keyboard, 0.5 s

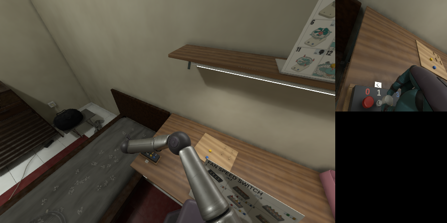R -151 811 413, 1 100 0, 83 -1 56, 8, tips 16 30 125, 15 61 125, 7 45 63, -10 43 57, -22 42 52. Base. Camera 896, 0 69 73, 100 0 0

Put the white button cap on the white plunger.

> f5 x8
